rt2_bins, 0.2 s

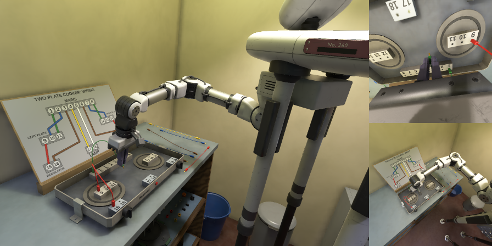R 460 505 105, 15 7 -99, -51 86 -2, 7. Base. Camera -231 710 539, 77 -53 -35, -53 -84 9

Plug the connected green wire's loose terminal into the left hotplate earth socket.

0 112 144 129 156 84 124 255 128 128 128
